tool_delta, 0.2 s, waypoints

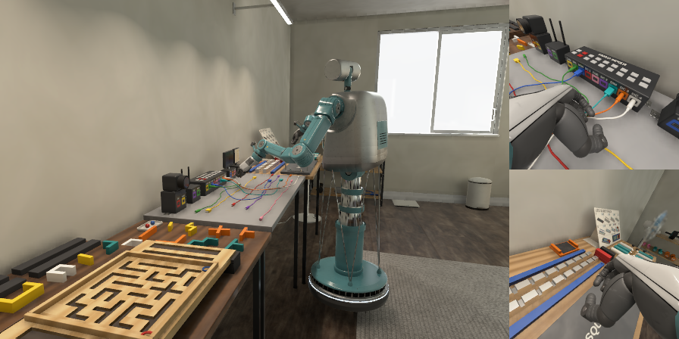R 271 248 2404, -42 91 -2, -6 0 100, 9, tips 18 30 106, 18 64 108, 6 43 74. L -75 370 1877, -26 78 57, 69 -26 67, 9, tips 18 -29 107, 18 -64 108, 6 -43 74. Base. Camera 436, 0 18 98, 100 0 0

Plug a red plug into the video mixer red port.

R500500500t500500500i500500500m500500499 L500544516492496518501t499500500i500500500m500500500 B500500500
